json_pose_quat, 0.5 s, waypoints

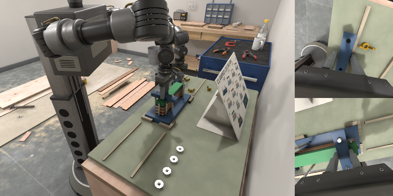R 476 -113 150, 0 0 -100, -42 -91 0, 34. L 555 291 40, 0 0 -100, 91 -41 0, 44. Base. Camera 498 -843 600, -12 83 -54, 99 13 -2
{"right": {"position": [0.476, -0.113, 0.150], "rotation": [0.001, -0.977, 0.214, -0.001], "gripper": 0.034}, "left": {"position": [0.555, 0.291, 0.040], "rotation": [0.001, -0.840, -0.543, 0.001], "gripper": 0.044}, "base": [0.000, 0.000, 0.000]}

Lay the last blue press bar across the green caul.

{"right": {"rotation": [0.001, -0.977, 0.214, 0.000], "gripper": 0.000}, "left": {"position": [0.556, 0.291, 0.039], "rotation": [-0.001, -0.841, -0.540, 0.002], "gripper": 0.000}, "base": [0.000, 0.000, -0.001]}
